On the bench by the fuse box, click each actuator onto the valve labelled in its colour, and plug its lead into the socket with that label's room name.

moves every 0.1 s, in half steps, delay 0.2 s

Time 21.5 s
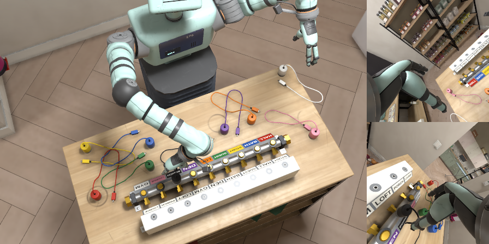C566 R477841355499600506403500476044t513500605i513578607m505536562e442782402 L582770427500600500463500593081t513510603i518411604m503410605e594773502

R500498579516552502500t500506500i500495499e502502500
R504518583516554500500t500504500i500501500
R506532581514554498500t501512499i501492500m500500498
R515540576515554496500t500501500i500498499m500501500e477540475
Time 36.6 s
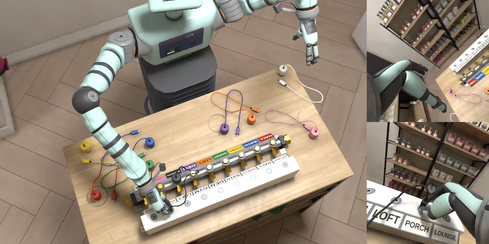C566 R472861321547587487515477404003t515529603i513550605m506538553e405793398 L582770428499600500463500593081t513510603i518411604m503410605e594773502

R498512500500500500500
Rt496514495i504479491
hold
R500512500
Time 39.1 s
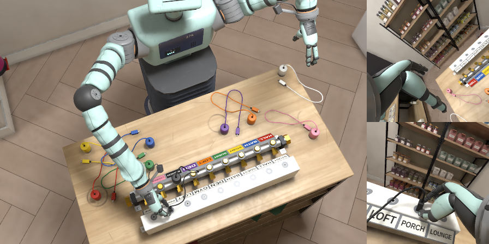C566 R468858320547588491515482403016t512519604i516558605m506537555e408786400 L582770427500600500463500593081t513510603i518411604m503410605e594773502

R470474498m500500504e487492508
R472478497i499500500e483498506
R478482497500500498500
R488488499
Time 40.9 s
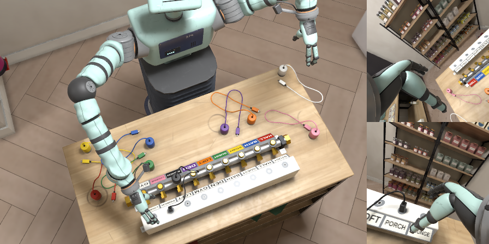C566 R459851318548587491515482403080t512490603i518588604m505586605e404783403 L582770427500600500463500593081t513510603i518411604m503410605e594773502

hold
R507490509500496500500t500504501i500491501m500494500 L501510504
R521476523502488498500t500510501i500491501m500488500 L503534504
R539464539502480498500t500508501m500488500 L507558505
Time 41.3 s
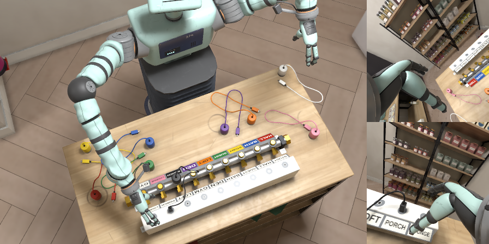C566 R460850319548587491516482403080t512490603i520587605m505588605e405782403 L582771427500600500463500593081t513510603i518411604m503410605e595774502

R554460553504474499500t500506500i501495500m500495500 L509576507
R562464564506470499500t500505500m500497500 L509586507
R568474569506470499500m500498500 L509592507
R570486569506468497500t500502500i500498500m500499500e526484503 L507594505
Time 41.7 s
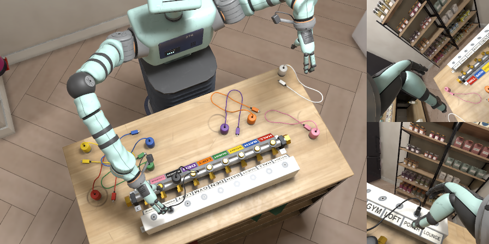C566 R471843330549587503533484407065t513500604i520578605m505578605e405777406 L584787428500600500463500593081t513510603i518411604m503410605e600781508

R570494569506468497500t500501500e530488500 L505596505
R572496571506468497500 L505592505
R572500571506468497500 L505586505
R572504571506470499500 L505574505
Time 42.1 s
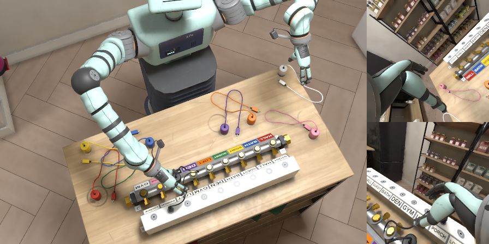C566 R487842346548586518554488417061t513502604i520576605m505576605e411774406 L585809428500600500463500593081t513510603i518411604m503410605e603789516

R572504571506470499500 L503558504
R572506571506468499500 L502538502
R572510570508468499500 L500516502
R572512570508470499500 L498500502
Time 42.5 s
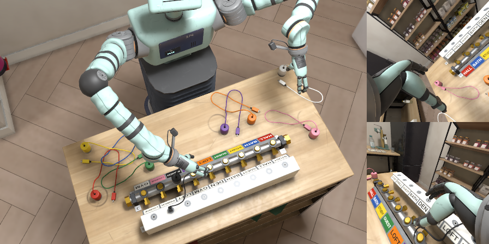C566 R503843362542584533572491431061t513502604i520576605m505576605e418775405 L587822429500600500463500593081t513510603i518411604m503410605e604792519

R570512569506470499500
R570514569506470499500
R572516570506470501500
R572518571506470501500
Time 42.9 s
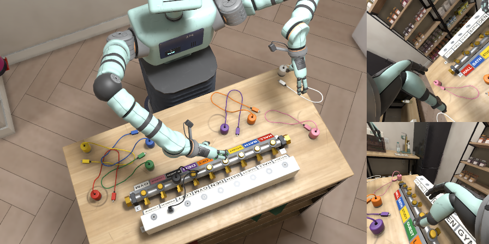C566 R519847377533582546586494450061t513502604i520576605m505576605e430778402 L587823429500600500463500593081t513510603i518411604m503410605e604793520

R570520571506470501500
R570524569506470501500
R570526569506470501500
R566530567506470501500
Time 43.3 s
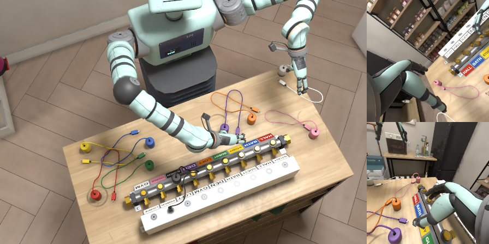C566 R533851391521581555595497468061t513502604i520576605m505576605e441782402 L587823429500600500463500593081t513510603i518411604m503410605e604793520

R563534562506472501500
R555538557506474501500
R546542550504476502500
R537540539502480502500
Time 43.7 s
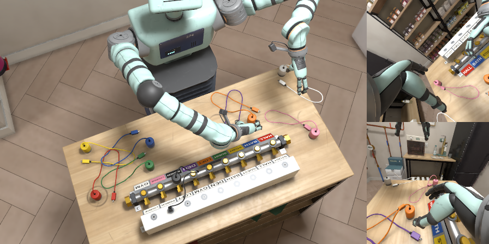C566 R549860406505578563600500493061t513502604i520576605m505576605e463795404 L587823429500600500463500593081t513510603i518411604m503410605e604793520

R527534528502484500500
R514522518502490500500
R505510511
R498502504500498500500
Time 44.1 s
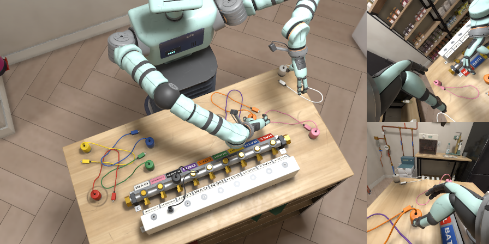C566 R556868413495576564600501505061t513502604i520576605m505576605e472806408 L587823429499600500463500593081t513510603i518411604m503410605e604792519

R496498501
hold
hold
hold
hold
